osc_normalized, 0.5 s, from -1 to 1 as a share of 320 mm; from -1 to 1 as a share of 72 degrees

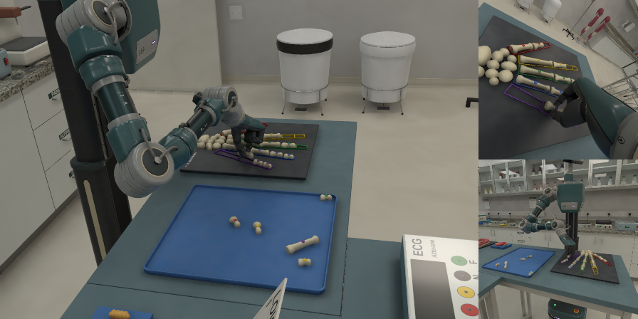R 331 87 45, -1 0 -100, 46 89 0, 1, tips 15 34 124, 16 55 125, 7 45 63, -10 43 56, -22 42 51. Base. Camera 651 -1130 687, -24 85 -47, 97 24 -6

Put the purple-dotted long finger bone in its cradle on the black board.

[0.000, -0.001, -0.034, -0.001, -0.005, 0.007, 1.00, 0.000, 0.000, 0.000, 0.000, 0.000, 0.000, 0.000, 0.000, 0.000, 0.000, 0.000, 0.000, 0.000, 0.000, 0.000, 0.000, 0.000, 0.000]
